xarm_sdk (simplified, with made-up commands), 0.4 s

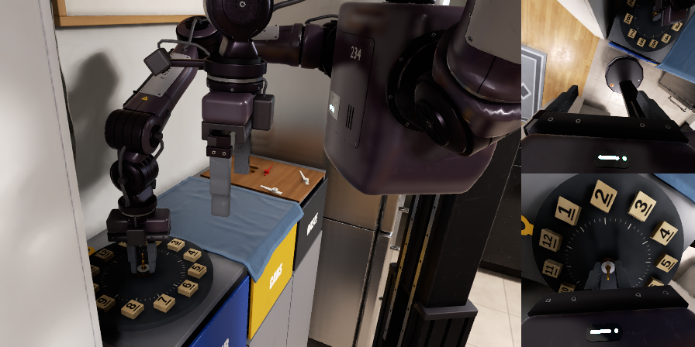R 486 -64 53, 0 0 -100, -100 3 0, 23. L 329 160 342, 0 0 -100, -28 -96 0, 110. Base. Camera 365 605 553, -14 -90 -40, -99 14 5
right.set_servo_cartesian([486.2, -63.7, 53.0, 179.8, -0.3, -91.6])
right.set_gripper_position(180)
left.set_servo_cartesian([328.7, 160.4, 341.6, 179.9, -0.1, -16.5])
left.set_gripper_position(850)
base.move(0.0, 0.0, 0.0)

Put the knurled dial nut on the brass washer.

right.set_servo_cartesian([486.2, -63.5, 52.3, 180.1, -0.3, -141.5])
right.set_gripper_position(110)
left.set_servo_cartesian([328.6, 160.6, 341.6, 180.0, -0.1, -16.5])
base.move(0.1, 0.1, 0.0)
